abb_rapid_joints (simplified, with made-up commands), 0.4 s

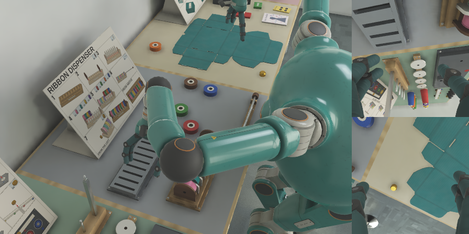R joints 126 114 -85 120 111 -96 89, 380 -400 983, 0 0 -100, 57 -82 0, 126, tips 0 -75 146, 12 74 147, -12 74 147. L joints 117 82 -85 120 85 -104 49, 462 339 908, 5 46 -88, -98 21 6, 88, tips 0 52 146, 12 -54 146, -12 -51 146. Torso joints 382. Base. Camera 115 947 1750, 27 -68 -68, -93 -36 -1
T_ROB_R: MoveAbsJ [126.4,114.1,-84.8,119.9,110.6,-96.2,88.9], v10, fine, tool0;
T_ROB_R: g_MoveTo 126.1;
T_ROB_R: Set_thumb [0.0,-74.9,145.6];
T_ROB_R: Set_index [11.5,73.7,146.7];
T_ROB_R: Set_middle [-11.5,73.7,146.7];
T_ROB_L: MoveAbsJ [116.5,81.6,-85.4,119.6,84.7,-104.2,48.9], v10, fine, tool0;
T_ROB_L: g_MoveTo 87.6;
T_ROB_L: Set_thumb [0.0,51.9,145.7];
T_ROB_L: Set_index [11.5,-54.5,146.5];
T_ROB_L: Set_middle [-11.5,-51.1,146.4];
Set_torso [382.3];
Set_base [0.0,0.0,0.0];

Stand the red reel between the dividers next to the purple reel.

T_ROB_R: MoveAbsJ [126.4,114.2,-84.8,119.9,110.6,-96.2,88.8], v30, fine, tool0;
T_ROB_R: Set_middle [-11.5,73.6,146.8];
T_ROB_L: MoveAbsJ [116.6,81.6,-85.4,119.6,84.7,-104.2,49.0], v40, fine, tool0;
T_ROB_L: g_MoveTo 87.4;
T_ROB_L: Set_thumb [0.0,52.0,145.9];
T_ROB_L: Set_index [11.5,-54.7,146.6];
T_ROB_L: Set_middle [-11.5,-50.8,146.4];
Set_base [9.3,12.3,-0.3];
